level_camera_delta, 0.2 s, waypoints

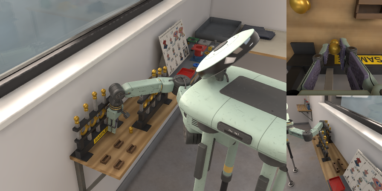R -162 1051 1292, -13 99 7, -46 0 -89, 22. Base. Camera 1096, 0 55 84, 100 0 0

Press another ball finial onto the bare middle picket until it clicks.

R513470505500502500478 B500500500
